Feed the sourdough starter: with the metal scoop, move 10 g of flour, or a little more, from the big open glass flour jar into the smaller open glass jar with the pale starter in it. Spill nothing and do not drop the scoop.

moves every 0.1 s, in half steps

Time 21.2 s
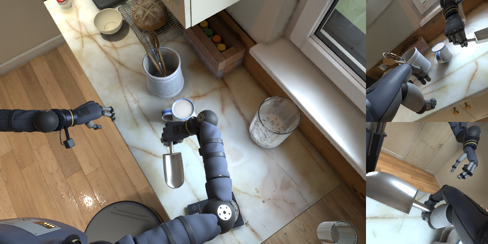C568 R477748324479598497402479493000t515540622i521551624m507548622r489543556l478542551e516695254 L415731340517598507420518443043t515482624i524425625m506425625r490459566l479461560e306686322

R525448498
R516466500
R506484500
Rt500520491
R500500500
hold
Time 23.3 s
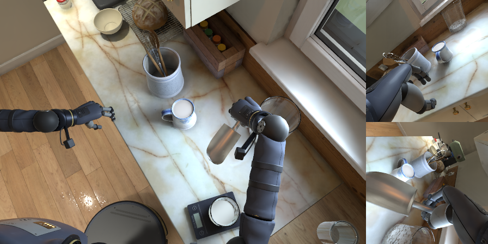C568 R543702330526594520435502576000t516541622i524551625m507547622r489543556l478542551e527672230 L415731340517598507420518443043t515482624i524425625m506425625r490459566l479461560e306686322

R594458510511546481500
R591462511513546482500
R593468509512544484500e499492507
R594472508510544482500e498490514
R601478508512546484500t501523490i497490496m498492496
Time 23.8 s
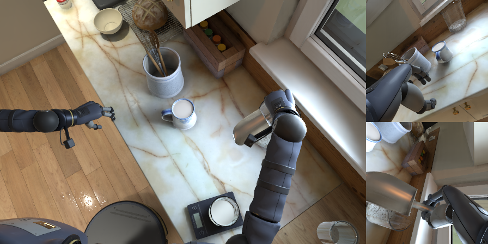C568 R570692332548587513474500597000t516541622i524551625m507547622r489543556l478542551e527670232 L415731340517598507420519443043t515482624i524425625m506425625r490459566l479461560e306686322

R607482508512548484500
R610486508512548484500
R607488508513546485500
R593492509512544484500
R573492510509540481500
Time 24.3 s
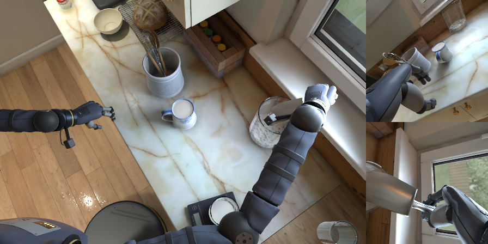C568 R600688333562578498517488598000t516541623i525552625m507548623r489543556l478542551e525669246 L415731340517598507420518443043t515482624i524425625m506425625r490459566l479461560e306686322

R545496512504530480500
R515502516498520477500
R483520522494510473500
R461538527490502472500
R454556526488498474500
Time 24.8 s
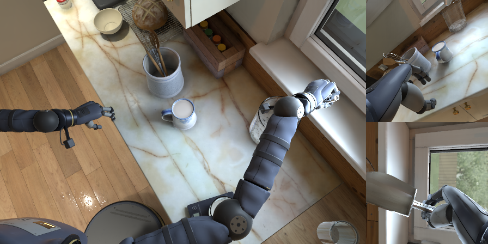C568 R603691338577563486530484594000t516541623i525552625m508548623r489543556l478542551e523673251 L415731340517598507420518443043t515482624i524425625m506425625r490459566l479461560e306686322

R455566524488496477500t500524489i496489496r500501499e500528494
R463566521490498481500e496524502
R473562513492498485500e495524503
R478558510494498489500
R482550506497498492500i497486495m497491495
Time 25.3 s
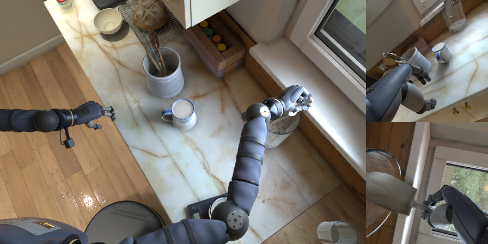C568 R594708342587547483525488596000t516541623i524553626m507548623r490543556l478542551e522680251 L415731340517598507420519443043t515482624i524425625m506425625r490459566l479461560e306686322

R488536505
R492522503498500496500
hold
R498502499i494489495
hold
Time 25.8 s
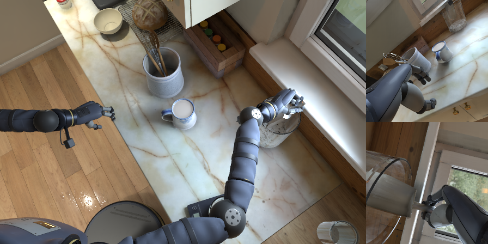C568 R592714343588544483525488596000t515541623i526552626m508547623r490543556l478542551e521683252 L415731340517598507420518443043t515482624i524425625m506425625r490459566l479461560e306686322

hold
Ri497486495
hold
R498504499i496486494
R495512496501500498500
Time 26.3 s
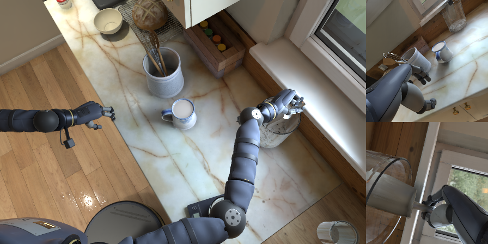C568 R592714343588544483525488596000t515541623i526552626m507547623r490543556l478542551e521683252 L415731340517598507420518443043t515482624i524425625m506425625r490459566l479461560e306686322

R495526493501502496500
R494536489501502493500
R492542491501502493500
R495540493
R497536497
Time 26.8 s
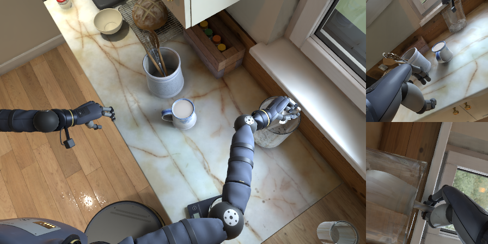C568 R591723341590540482525486596000t515541623i523552626m507547623r490543556l478542551e520688251 L415731340517598507420518443043t515482624i524425625m506425625r490459566l479461560e306686322

R498532499500500503500
R498526499503500505500
R501522498503500508500
R500518500505500510500i498487495
R500514500507500514500
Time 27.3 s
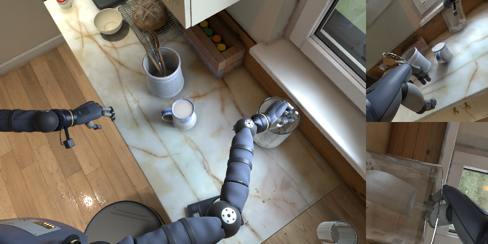C568 R591731341588545483526485595000t515541623i523552626m507547623r490543556l478542551e519690252 L415731340517598507420519443043t515482624i524425625m506425625r490459566l479461560e306686322

R501512498507500514500
R503510500507500514500i496488495
R501508498507500514500
R500508500507498514500
R500508500507500514500t500525488
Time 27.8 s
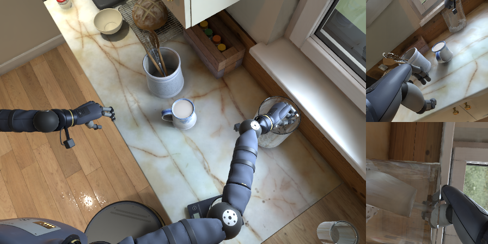C568 R592734340581557487528482594000t515541623i525551625m507547623r490543556l478542551e519690251 L415731340517598507420518443043t515482624i524425625m506425625r490459566l479461560e306686322

R500508500505500515500
R497508500507500514500e506490500
R498506499507500514500e505490497
R500498500507500514500
R501490498505502510500
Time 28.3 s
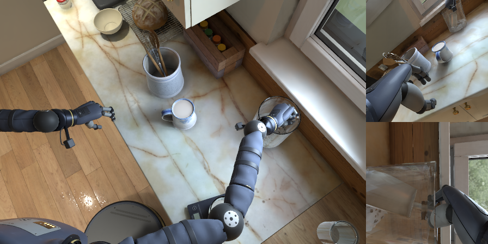C568 R592736340573567490531481593000t515541623i525551625m507547623r490543556l478542551e520688250 L415731340517598507420518443043t515482624i524425625m506425625r490459566l479461560e306686322

R504478495505504510500
R507470492506506511500
R509464489508508512500t501525488
R512460486507512514500
R514460483508514515500i495488495
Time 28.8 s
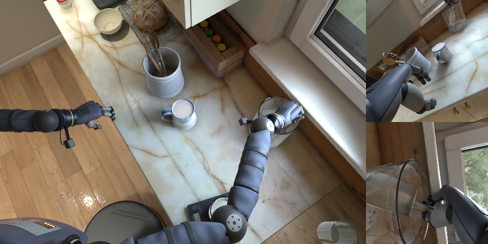C568 R593729339565575489539479590000t515541623i526552626m507547623r490543555l478542551e521684249 L415731340517598507420518443043t515482624i524425625m506425625r490459566l479461560e306686322

R520464477511516518500
R517470478511516520500
R517472478513516522500
R517476478514516520500
R517474475514516520500
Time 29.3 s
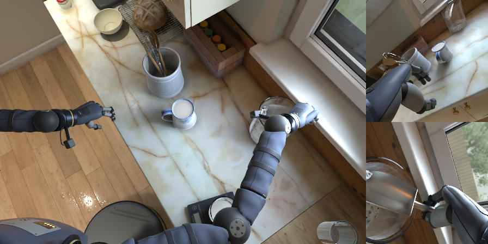C568 R598721333549587490556478580000t516541623i524552626m507547623r490543556l478542551e523681247 L415731340517598507420518443043t515482624i524425625m506425625r490459566l479461560e306686322

R514472472516518519500
R513472469516518519500
R512476468516516519500
R515480465518516519500
R516490466520514520500
